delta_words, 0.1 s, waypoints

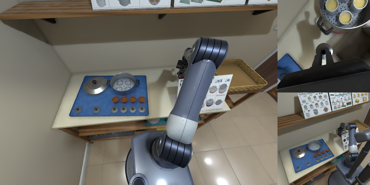R 357 604 638, 12 96 26, 91 0 -41, 14. Base. Head -6 54. Camera 1593, 0 81 58, 100 0 0

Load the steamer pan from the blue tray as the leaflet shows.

R right 75 away 23 cw 7 close 14 B500501500 E504500
